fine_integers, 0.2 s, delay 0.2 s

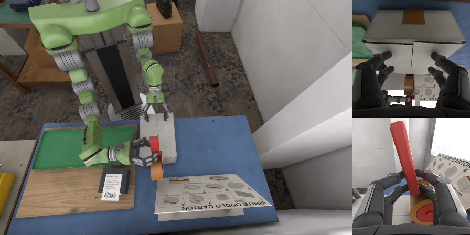R 707 -5 1042, 39 92 0, 92 -39 5, 15, tips 16 -17 145, 18 14 146, -18 21 147, -18 -10 145. L 508 85 929, 55 -23 -80, 38 92 -1, 82, tips 19 49 146, 18 -49 146, -18 -48 147, -18 48 147. Base. Camera 909 -50 1713, -40 26 -88, 46 89 5
70710,-496,104215,-14890,-10324,-15313,1506,1596,-1678,14527,1842,1428,14557,-1842,2139,14659,-1842,-1025,14473,50838,8537,92933,4853,24631,-1714,8188,1852,4882,14637,1842,-4906,14641,-1843,-4753,14650,-1843,4801,14672,0,0,0

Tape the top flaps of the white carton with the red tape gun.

69910,-32,107014,-14860,-10284,-15261,4,1824,1139,13059,1742,-2477,11958,-1942,-2459,11861,-1942,1979,12573,50919,8414,91936,4935,24670,-1640,8037,1922,4470,14722,1842,-5106,14741,-1842,-4788,14650,-1842,4836,14671,-7,1,-1
